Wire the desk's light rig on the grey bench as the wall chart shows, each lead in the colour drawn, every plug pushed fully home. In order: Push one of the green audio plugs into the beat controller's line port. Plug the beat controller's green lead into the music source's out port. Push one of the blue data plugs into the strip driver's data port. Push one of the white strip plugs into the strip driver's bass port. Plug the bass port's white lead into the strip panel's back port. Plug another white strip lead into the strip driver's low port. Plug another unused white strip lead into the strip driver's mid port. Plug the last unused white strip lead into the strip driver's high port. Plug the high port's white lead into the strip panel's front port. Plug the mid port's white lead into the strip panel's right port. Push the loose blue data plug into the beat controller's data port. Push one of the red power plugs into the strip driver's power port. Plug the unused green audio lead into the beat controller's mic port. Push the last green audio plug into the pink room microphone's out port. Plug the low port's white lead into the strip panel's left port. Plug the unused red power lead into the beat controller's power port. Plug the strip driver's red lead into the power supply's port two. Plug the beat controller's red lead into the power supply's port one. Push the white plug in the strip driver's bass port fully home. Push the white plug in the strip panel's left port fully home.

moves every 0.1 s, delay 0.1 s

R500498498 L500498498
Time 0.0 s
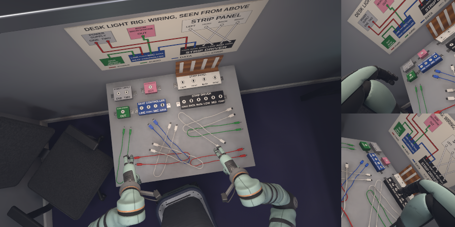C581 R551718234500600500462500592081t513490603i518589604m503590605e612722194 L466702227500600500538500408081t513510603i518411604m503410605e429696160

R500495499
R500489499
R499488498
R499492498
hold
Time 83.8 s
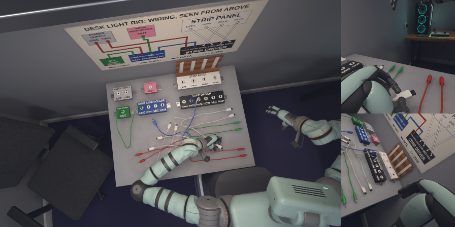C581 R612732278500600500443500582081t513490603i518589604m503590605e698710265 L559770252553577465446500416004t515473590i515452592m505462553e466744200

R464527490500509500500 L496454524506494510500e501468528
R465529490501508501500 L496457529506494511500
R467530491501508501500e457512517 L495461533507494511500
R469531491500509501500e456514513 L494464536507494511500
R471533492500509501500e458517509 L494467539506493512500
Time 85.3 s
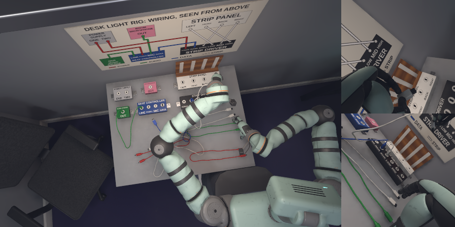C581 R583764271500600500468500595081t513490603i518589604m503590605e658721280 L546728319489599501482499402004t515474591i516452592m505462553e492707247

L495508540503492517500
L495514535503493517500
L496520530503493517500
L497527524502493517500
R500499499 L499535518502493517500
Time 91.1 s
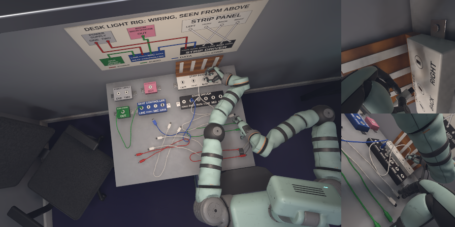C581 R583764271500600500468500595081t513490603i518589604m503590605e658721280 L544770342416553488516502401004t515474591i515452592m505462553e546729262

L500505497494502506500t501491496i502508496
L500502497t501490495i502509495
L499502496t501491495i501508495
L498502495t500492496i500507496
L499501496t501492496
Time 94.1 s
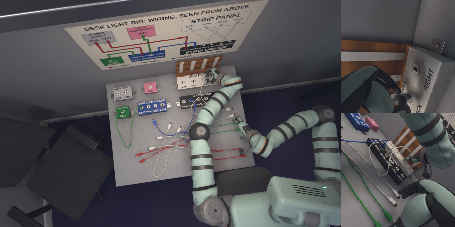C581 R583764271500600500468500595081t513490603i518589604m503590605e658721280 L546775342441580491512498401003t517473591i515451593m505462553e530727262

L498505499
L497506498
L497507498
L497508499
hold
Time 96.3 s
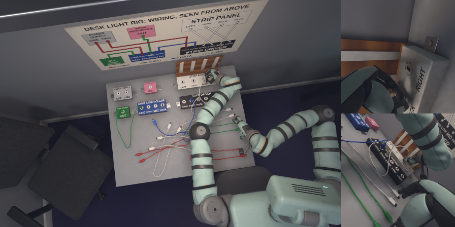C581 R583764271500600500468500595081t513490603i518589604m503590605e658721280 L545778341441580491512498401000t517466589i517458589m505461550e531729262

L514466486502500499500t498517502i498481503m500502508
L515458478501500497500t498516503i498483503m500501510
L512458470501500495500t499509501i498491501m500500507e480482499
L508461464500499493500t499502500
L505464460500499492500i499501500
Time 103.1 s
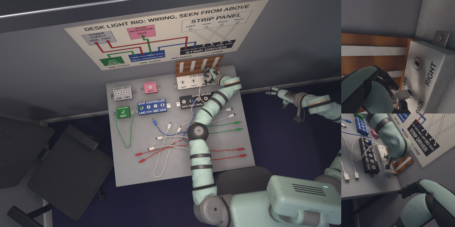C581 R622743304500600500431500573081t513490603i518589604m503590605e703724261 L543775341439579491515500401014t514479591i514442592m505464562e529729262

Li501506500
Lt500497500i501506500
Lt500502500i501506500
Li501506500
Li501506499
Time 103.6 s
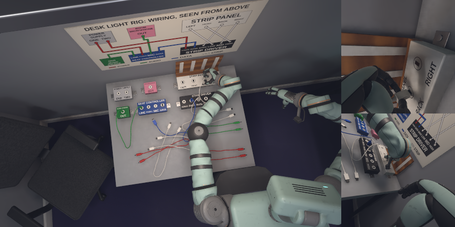C581 R622743304500600500431500573081t513490603i518589604m503590605e703724261 L543775341439579491515500401007t514477591i515451592m505464562e529729262

Lt500498499i500502498
Lt501493497i501505496m500500498
Lt501489496i502508495m500500497
Lt501490496i502510494
Lt500490496i501512493m500500497
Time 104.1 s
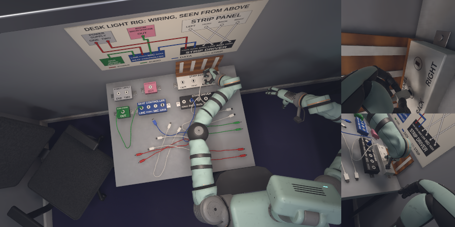C581 R622743304500600500431500573081t513490603i518589604m503590605e703724261 L543775341439579491515501401005t515475590i517452592m505463560e529729262

Lt501489495
Lm500500497
hold
Lt501487494i501515491m500500497
Lt502480489i503520485
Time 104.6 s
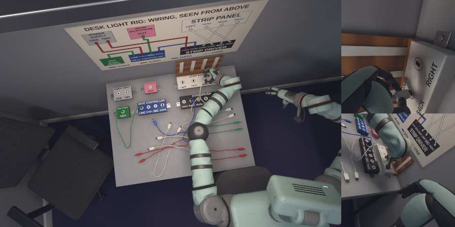C581 R622743304500600500431500573081t513490603i518589604m503590605e703724261 L543775341439579491515501401005t515475590i517452592m505463558e529728262

L500499497t502478487i503522483
L499499497i505522483m500500498
L499500497m500500498
L499501497t503478486i505523482m500500498
L499502497
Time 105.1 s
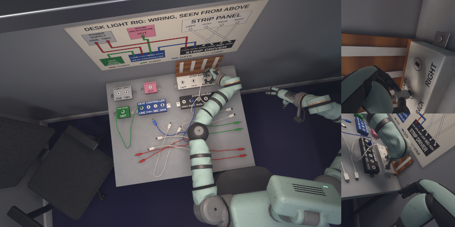C581 R622743304500600500431500573081t513490603i518589604m503590605e703724261 L543775341439579491515501401004t514474591i515452593m505462555e529729262

hold
L499503497
L499504497
L499505497
L499506497
hold
L499507497
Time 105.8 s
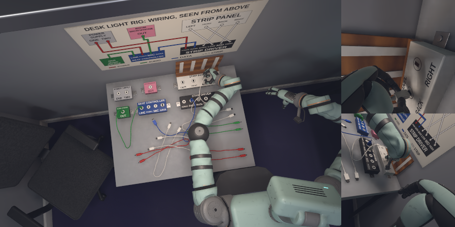C581 R622743304499600500431500573081t513490603i518589604m503590605e703724261 L543775341439579492515501401004t514473590i515452593m505462554e529729262

L499508497
L499508497
L499508497
L499509497
L499510497
hold
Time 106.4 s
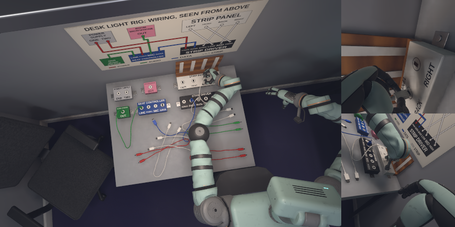C581 R622743304499600500431500573081t513490603i518589604m503590605e703724261 L543776341439579492515502401004t514473590i515451593m505462554e530729262

L499508497
hold
hold
hold
L499503497t504480488i505522483
L499500497t503489495i503512492m500501503
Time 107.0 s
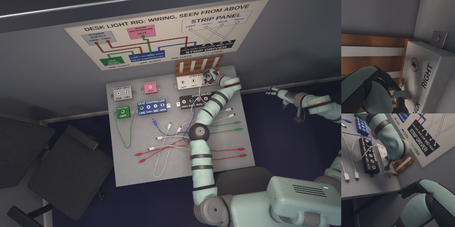C581 R622743304499600500431500573081t513490603i518589604m503590605e703724261 L543776341439579492515501401004t513473590i515451593m505462554e530730262

L500499497t502500499i500498497m500502506
L500497497t501505500i499493498m500501507
L504489497499500500500t501506501i499492499m500500507e505492501
L506477496498500499500i499493499m500499506e504486502
L505465490499501498500t501501501i500497500e491484501
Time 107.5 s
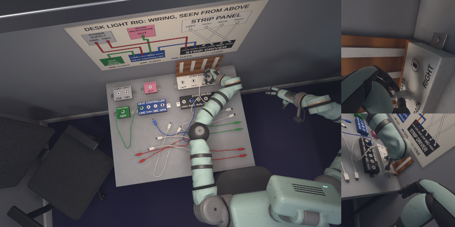C581 R622743304500600500431500573081t513490603i518589604m503590605e703724261 L544775341439579491515500401009t514476590i515445591m505464560e530728262

L502456483500503497500i500501500m500500501e477482498
L496455477501505494500t500499500m500500499e465482494
L491456472500507491500i500501500
L486458470500508491500
L483461469500509490500
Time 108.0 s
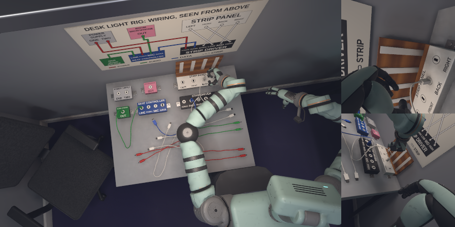C581 R622743304499600500431500573081t513490603i518589604m503590605e703724261 L544753332446584496507499400011t515478591i514444591m505464563e514718260

L481463468499509489500
L480465466498509489500
L478466465498510489500
L476467465497510488500
L475470465496511488500
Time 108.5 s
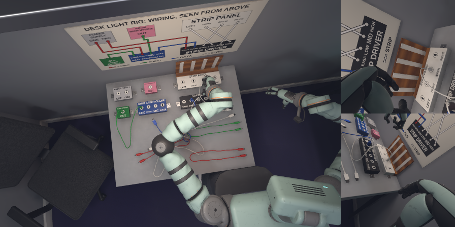C581 R622743304499600500431500572081t513490603i518589604m503590605e703724261 L535734315463593505488500401011t514477591i514443591m505464562e490710246

L474473464496511488500
L474476465496511487500
L475480466495512487500
L476488469495512488500
L478496473495511489500
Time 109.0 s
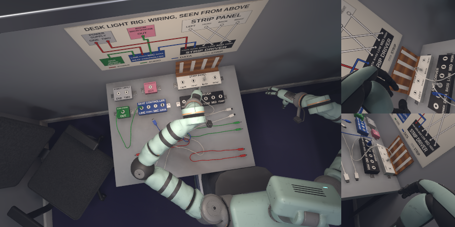C581 R622743304499600500431500572081t513490603i518589604m503590605e703724261 L522721296487599504467499406011t514477591i514443591m505464562e472707225

L485504481496508492500
L492509489497504495500
L497507496
hold
L500499499
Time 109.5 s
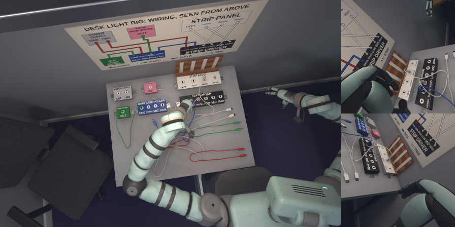C581 R622743304500600500431500573081t513490603i518589604m503590605e703724261 L515723287500600500455499411011t514477591i514443591m505464562e466708212

hold
B500501500
B500507500
B500518500
B499531500
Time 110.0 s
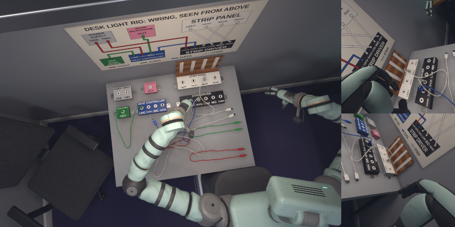C581 R621743304499600500431499572081t513490603i518589604m503590605e702724261 L514722287499600499455499411011t514477591i514443591m505464562e465708212

B499542500
B499551501
B499558501
B499561500
B499561500
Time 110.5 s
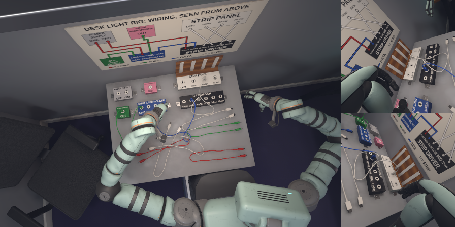C581 R593743299500600500431500572081t513490603i518589604m503590605e678724257 L487723283500600499456499410011t514477591i514443591m505464562e441708208

B499559501
B499553501
B499545501
L504498499 B499535500
B499523500
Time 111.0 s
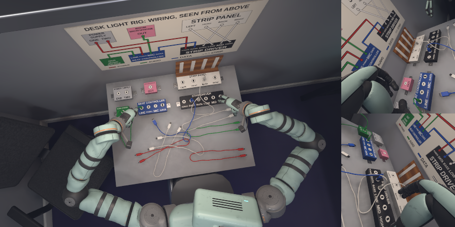C581 R564743294500600500431500572081t513490603i518589604m503590605e648724252 L457723277500600499456499410011t514477591i514443591m505464562e411708202

B500511500
hold
hold
hold
hold
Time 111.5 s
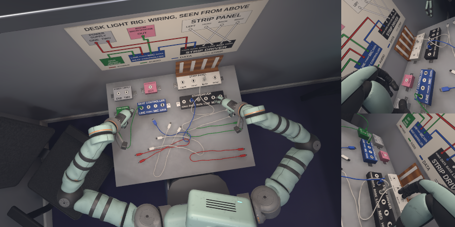C581 R561743294499600500431500572081t513490603i518589604m503590605e642724251 L455723277499600499456499410011t514477591i514443591m505464562e405708202

hold
hold
hold
hold
Re501495500
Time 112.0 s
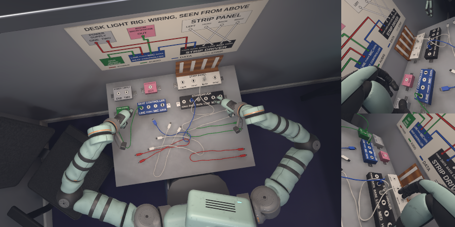C581 R560743293500600500431500572081t513490603i518589604m503590605e642724251 L454723277500600499456499410011t514477591i514443591m505464562e405708201

Re503482498
Re505474496
Re505471495
Re504474495
Re501477496
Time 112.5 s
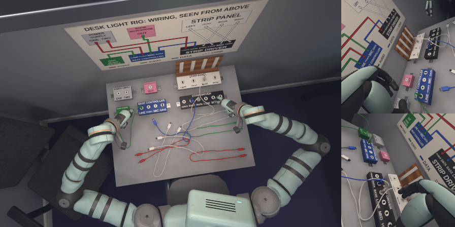C581 R560743293500600500431500572081t513490603i518589604m503590605e644713249 L454723277500600499456499410011t514477591i514443591m505464562e405708201

hold
hold
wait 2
Rm500497500
Ri498500500m500480498
Ri496500500m500457483
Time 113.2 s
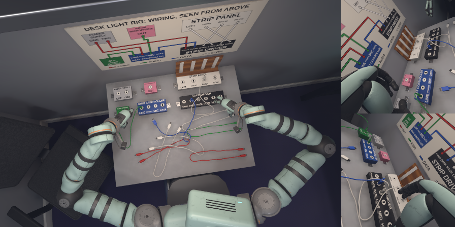C581 R560743294500600500431500572081t513490603i518589604m503589605e645707248 L454723277500600499456499410011t514477591i514443591m505464562e405708201

Ri496500500m501453463
Ri497500500m502470463
Rm501489477
hold
Rm500499495
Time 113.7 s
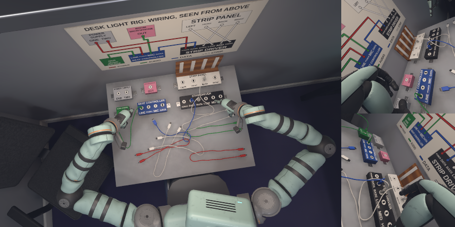C581 R560743293500600500431500572061t513489603i513589604m505538567e645707248 L454723277500600499456499410011t514477591i514443591m505464562e405708201

Rt500501500i500499500
R496500497498502502500t500507501i500493501
R491501495496505504500t500510499i500489496
R478505490494509507500t500512494i500485489
R464510484493511509500t500513487i500487487
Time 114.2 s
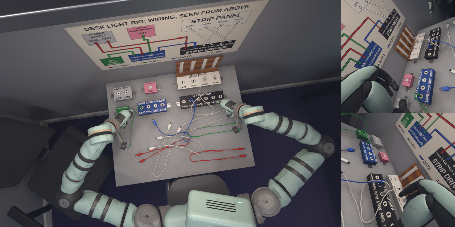C581 R558743293497600497434500575051t513496604i513581604m505537562e644708249 L454723277500600499456499410011t514477591i514443591m505464562e405708201

R457513480493511510500t500510488i500490491
R455514479494510510500t500511492i501490496
R455515479495510509500t500510497i501491499
R456515478495510509500t501510499i501495500
R456516478495509510500t500503499i500496500
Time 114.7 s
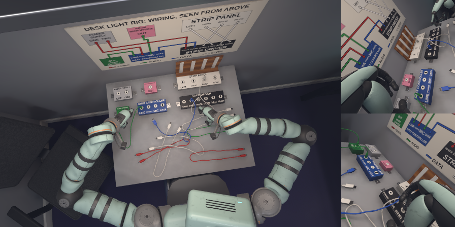C581 R535751283478597487450500587023t513514591i514562591m505537562e631714260 L454723277500600499456499410011t514477591i514443591m505464562e405708201

R456517479496509510500
R457518479497509509500t500499500
R457519479497509510500t500501500
R458522479497509510500t501504500
R459524479497509510500t500502499i500496499
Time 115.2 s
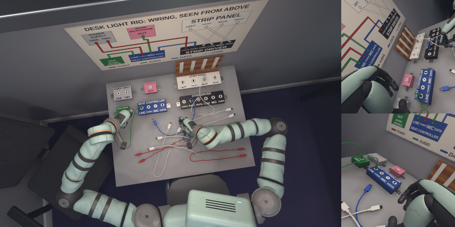C581 R510761271460590485466500594017t513518591i514558591m505537562e609727268 L454723277500600499456499410011t514477591i514443591m505464562e405708201

R461527481497510510500t500501500i500499500e461538495
R464531482498510511500t500502499i500497499e466540490
R475529487499507508500t501501500i500501500
R488524492500504505500
R497514496t500500501
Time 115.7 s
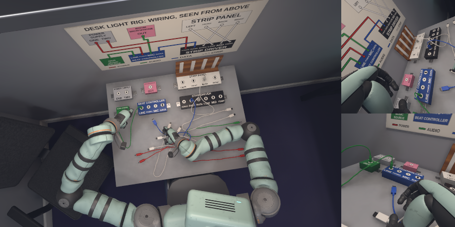C581 R489777262443581489481500598013t514521590i514556591m505536562e590746265 L454723277500600499456499410011t514477591i514443591m505464562e405708201

hold
R501500500
hold
hold
R499503499500499500500
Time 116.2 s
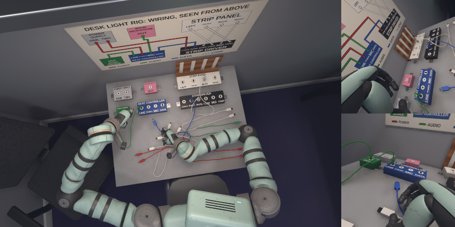C581 R487781261441580490483500599013t514521591i514557591m505537562e589750263 L454723277500600499456499410011t514477591i514443591m505464562e405708201

R496508499500497500500
R494510500500497500500
R495511500500498501500
R498509499
R500505499500499500500
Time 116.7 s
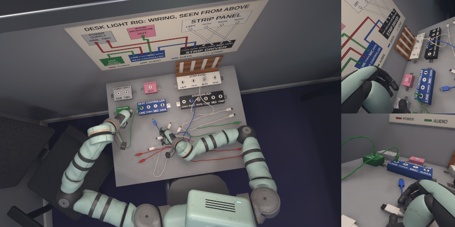C581 R485786261441580488479500598013t514521591i514557591m505537562e588752262 L454723277500600499456499410011t514477591i514443591m505464562e405708201

R501502499
hold
hold
Rt500501500i500499500
Rt500505500i500496500
hold
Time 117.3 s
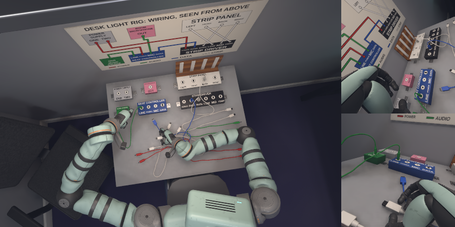C581 R485787261441580487478500598013t515522590i514557591m505537562e588752261 L454723277500600499456499410011t514477591i514443591m505464562e405708201

Ri500496501
Ri500496501
Ri500495500
Rt499502500i501495500
Rt499503500i501495500
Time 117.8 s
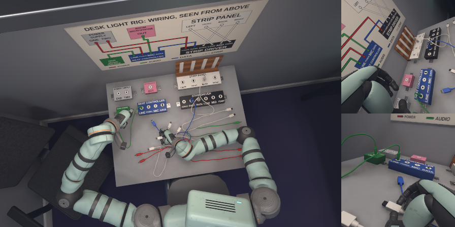C581 R485787261441580487478500598006t515526591i515552592m505536562e588752261 L454723277500600499456499410011t514477591i514443591m505464562e405708201

Rt499500500i500499500
Rt499503498i500496498
Rt500507496i501492496m500500497
Rt501510495i502490495
hold
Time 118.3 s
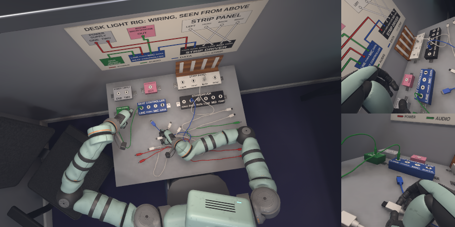C581 R484787261441580487478500598004t515526590i515549591m505537561e588753261 L454723277500600499456499410011t514477591i514443591m505464562e405708201

Rm501500497
Rt500510496i501490495
Rm500500497
hold
Rt500512495i502489494m500500497
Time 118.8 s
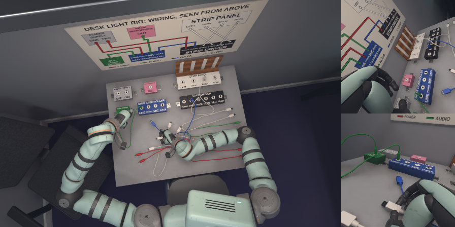C581 R485787261441580487478500598004t516526590i515549591m506537557e588753261 L454723277500600499456499410011t514477591i514443591m505464562e405708201

R500495500t501515493i503486492e499495503
R499489500t501515492m500500498e496491504
R490480499500501497500t501512494i503488493m500501498e484486505
R480473498501501494500t500508497i501492496e469480505
R471475496502501492500t500507497e459479501
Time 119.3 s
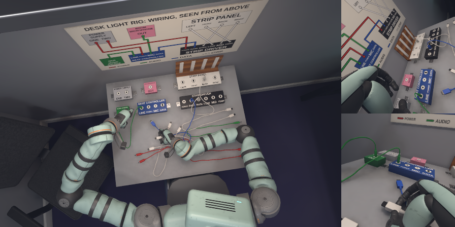C581 R482783261443581487479500598003t515527591i515549592m505537553e585749263 L454723277500600499456499410011t514477591i514443591m505464562e405708201

R465481496502501492500e454480496
R466488496502501493500t501509496i502491495
R471494497501501496500t501510495i502490494
R483496498501500498500t501512494i502489493
Rt501513493i503487492
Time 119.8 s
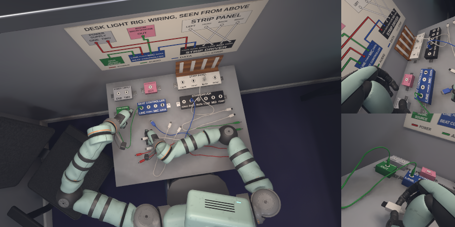C581 R465775260454588490481501598004t515527591i515549592m505538553e562740260 L454723277500600499456499410011t514477591i514443591m505464562e405708202

R501498499
Rt501509496i502492495
Rt500507497i501493496
R501494500
R503488501
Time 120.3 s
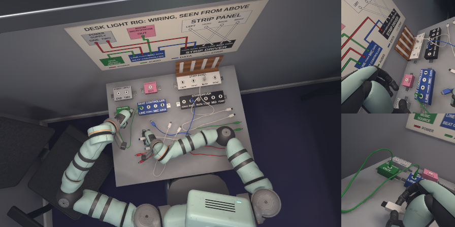C581 R464775260454588491481500598004t515527591i516549592m505538553e561739260 L454723277500600499456499410011t514477591i514443591m505464562e405708202

R508477504
R514466509
R520463514501500498500t501508496i502492496e515477512
R525466517501500497500t501510495i502491495e519476513
R529470518500501497500t501511495i502489494
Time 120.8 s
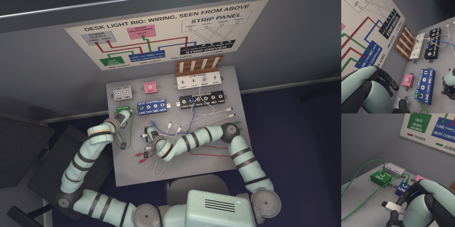C581 R469762264455589491481500598004t515527591i515549592m505538553e565732264 L454723277500600499456499410011t514477591i514443591m505464562e405708201

R532473519500501496500t501513494i502488493
R534475519501500495500t501514493i502487492
R535478518501500495500t501515492i503486491
R537481517501501495500
R539484517500501496500t502515492
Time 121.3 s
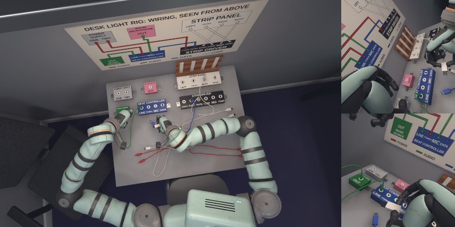C581 R486748275461592493481500598003t515527591i517549592m505538553e580722269 L454723277500600499456499410011t514477591i514443591m505464562e405708201

R537488515500500497500
R532491512500500497500
R520490507
R508485503t502514492
R506474503501500494500t501510495i501490494
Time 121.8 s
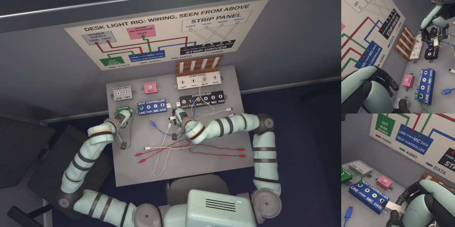C581 R503742282466594494482500598004t515527591i516549592m505538553e595718270 L454723277500600499456499410011t514477591i514443591m505464562e405708201

R511465507503500487500t501507497i501493496
R520472514503501484500
R528486521503501483500
R533500527503500482500t500508496i501492496
R536510530503500482500t500510495i502491495e509503500
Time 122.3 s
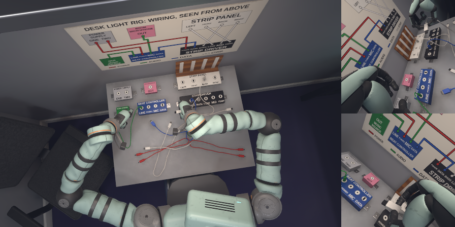C581 R512730289488599498483500599004t516527591i515549592m505538553e595703269 L454723277500600499456499410011t514477591i514443591m505464562e405708201

R537516530504501482500t500511494i502490494e509510501
R536519528504501483500t500513494i502488493
R535522527503500483500t501514493i503487492
R534525526503500483500t501515492i502486491
R533527525504501482500
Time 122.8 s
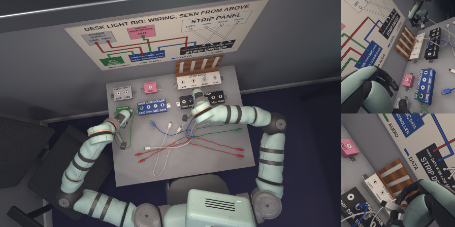C581 R533740306521598503483500599003t515527591i518549592m505538553e601706269 L454723277500600499456499410011t514477591i514443591m505464562e405708201

R532529524504501482500
R527529520503500482500
R523528515503500482500
R515526508504500482500
R507523501504500482500
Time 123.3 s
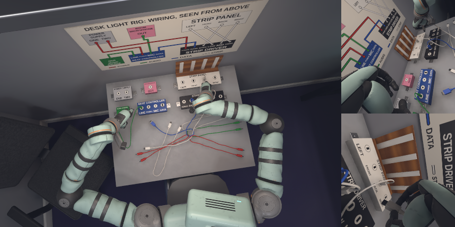C581 R549756318553585508484501599004t516527591i515549592m505538553e602715270 L454723277500600499456499410011t514477591i514443591m505464562e405708201

R499520493503500482500
R492517487503500482500t501512493i502488493
R491515487503500487500t501511494i502490494
R493514489502500493500t500507496i500493496
R497509493501501496500t500507497
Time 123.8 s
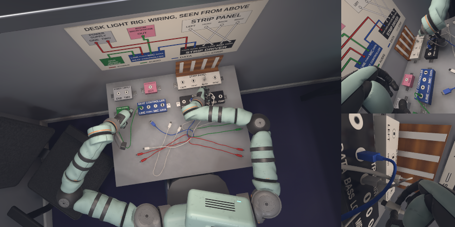C581 R549767316577563512484500599003t516527591i517549592m505538553e590720270 L454723277500600499456499410011t514477591i514443591m505464562e405708201

R500502497500500499500i500493496
hold
hold
hold
hold
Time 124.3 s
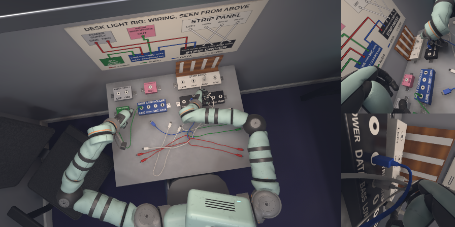C581 R548769314579561512485500599004t515527591i515549592m505538553e588721270 L454723277500600499456499410011t514477591i514443591m505464562e405708201

hold
R502498498
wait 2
R500501499501501496500
R499503500501501493500
R498504500501500493500
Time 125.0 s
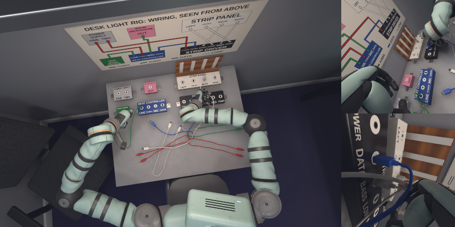C581 R548770314580559512485500599004t515527591i515549592m505538553e587721270 L454723277500600499456499410011t514477591i514443591m505464562e405708201

R499504499501500494500
R500501498501500496500
hold
hold
R501499498499498498500
